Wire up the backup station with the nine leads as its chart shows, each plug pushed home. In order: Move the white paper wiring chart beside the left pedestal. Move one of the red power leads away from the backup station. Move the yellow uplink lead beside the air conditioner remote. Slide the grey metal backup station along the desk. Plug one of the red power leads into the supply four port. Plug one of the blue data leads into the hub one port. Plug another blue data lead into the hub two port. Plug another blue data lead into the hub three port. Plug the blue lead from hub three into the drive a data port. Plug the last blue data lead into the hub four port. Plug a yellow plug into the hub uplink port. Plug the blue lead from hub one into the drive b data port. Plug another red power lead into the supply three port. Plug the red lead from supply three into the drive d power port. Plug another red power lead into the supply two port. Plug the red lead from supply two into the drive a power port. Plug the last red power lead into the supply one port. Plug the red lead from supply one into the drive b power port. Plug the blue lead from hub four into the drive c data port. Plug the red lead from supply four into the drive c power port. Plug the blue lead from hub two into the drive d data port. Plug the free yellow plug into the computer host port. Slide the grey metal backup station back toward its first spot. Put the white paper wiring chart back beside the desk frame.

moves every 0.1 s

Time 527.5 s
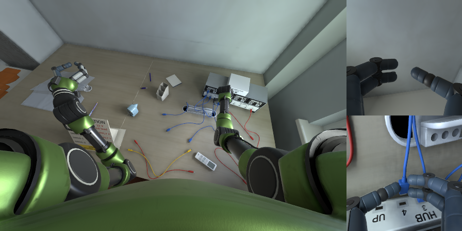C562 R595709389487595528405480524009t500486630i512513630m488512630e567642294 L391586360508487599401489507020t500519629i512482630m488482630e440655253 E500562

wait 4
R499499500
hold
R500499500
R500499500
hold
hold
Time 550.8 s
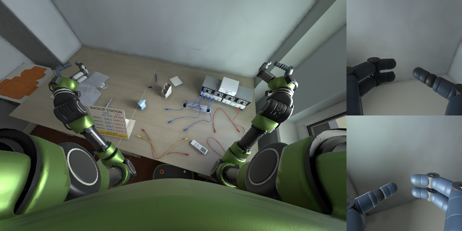C562 R608586363489487599401511491021t500481629i512518630m488519631e562655254 L391587361508487599401489507025t500522629i512479630m488479630e440655253 E500562

hold
hold
hold
hold
hold
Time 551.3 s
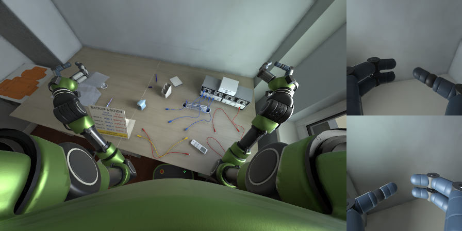C562 R608586363489486598401511491021t500481629i512518630m488519631e562655256 L391586361508487599401489507025t500522629i512479630m488479630e440655254 E500562

hold
hold
hold
L496511503494498496500
L492526510486495491500
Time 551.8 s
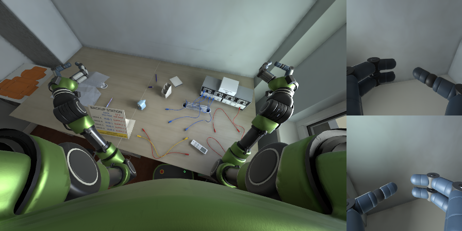C562 R608586363489486598401511491021t500481629i512518630m488519631e562655255 L390587361507489599401490506025t500522629i512479630m488479630e440655254 E500562

L490541515479492486500
L491549512476490482500
L497556503474487479500
L504559492474485478500
L514560482476484478500
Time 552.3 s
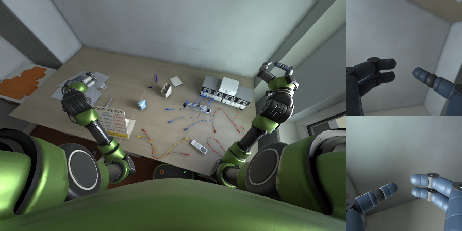C562 R608586363489486598401511491021t500481629i512518630m488519631e562655254 L387608365495520598401515492025t500522629i512479630m488479630e439655258 E500562

L522559474479485479500
L529558470482488480500
L533557468484490482500
L536557469486493484500
L536558470487495485500
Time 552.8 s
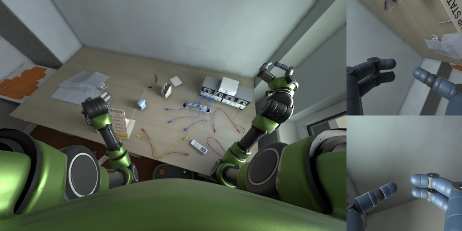C562 R608586363489486598401511491021t500481629i512518630m488519631e562655255 L400638352487552584416539463025t500522629i512479630m488479630e445656247 E500562

L534560474488496485500
L532562477489497486500
L529566482488497487500
L525568485488496487500
L520570489487495488500
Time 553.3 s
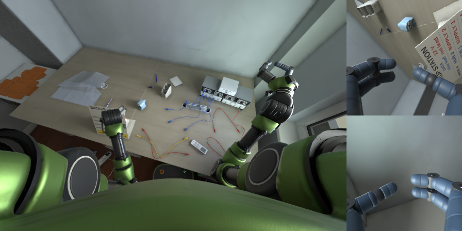C562 R608586363489486598401511491021t500481629i512518630m488519631e562655255 L415668343495568573428548450025t500522629i512479630m488479630e449655234 E500562

L517571491486494488500
L514573493485493489500
L511574493484491490500
L507574494483490492500
L505574493481488493500
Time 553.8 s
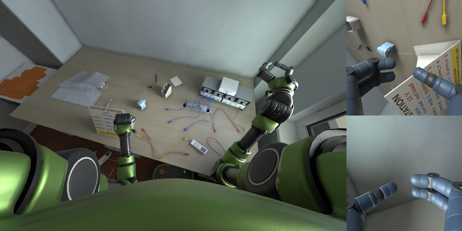C562 R608586363489486598401511491021t500481629i512518630m488519631e562655255 L421698340500582557442546433025t500522629i512479630m488479630e448655236 E500562

L502573492479487494500
L500571492477485495500
L497564491475485497500
L496555490474485498500
L495541489476486500500
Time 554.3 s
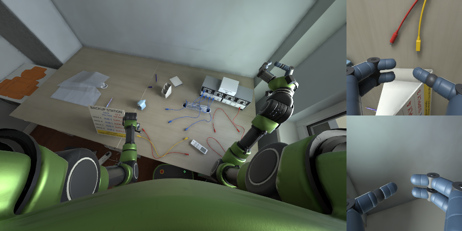C562 R608586363489486598401511491021t500481629i512518630m488519631e562655255 L421734335497598521465519408026t500522629i512479630m488479630e444655257 E500562

L495528489479489501500
L496514492486493501500
hold
hold
hold
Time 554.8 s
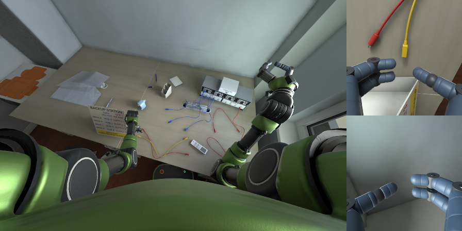C562 R608586363489486598401511491021t500481629i512518630m488519631e562655254 L419741331495600501475500403026t500522629i512479630m488479630e441652269 E500562

hold
L500511499
L499522500500501501500
L499528499
L499527500
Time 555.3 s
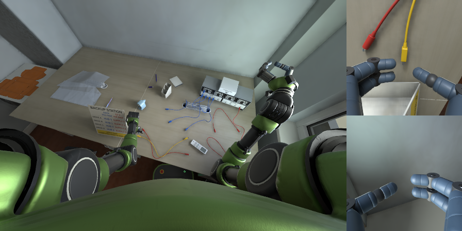C562 R608586363489486598401511491021t500481629i512518630m488519631e562655255 L419747332494600501474500403026t500522629i512479630m488479630e441651273 E500562

L500523499
L500518499
L500513498
L500510499
hold
